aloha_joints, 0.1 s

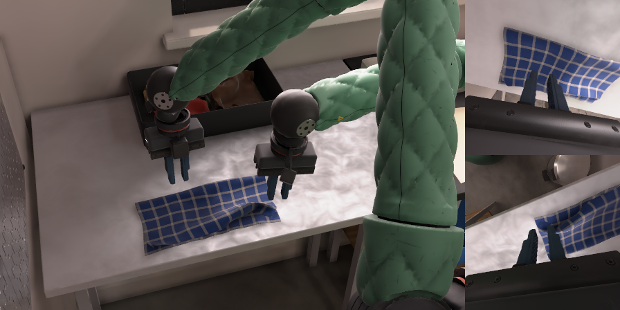R joints 101 -6 -88 104 -85 84 -74, 486 352 97, 5 9 -99, -7 99 9, 18. L joints 140 -10 130 120 45 51 -57, 554 552 97, -7 -1 -100, 27 -96 -1, 18. Torso joints 550. Camera -356 519 943, 75 -7 -66, -9 -100 0
[2.449, -0.176, 2.276, 2.097, 0.781, 0.890, -0.997, 0.16, 1.756, -0.097, -1.541, 1.814, -1.479, 1.472, -1.297, 0.16, 0.550]

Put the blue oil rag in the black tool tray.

[2.450, -0.180, 2.298, 2.080, 0.770, 0.898, -1.023, 0.16, 1.758, -0.108, -1.541, 1.803, -1.478, 1.479, -1.342, 0.16, 0.550]
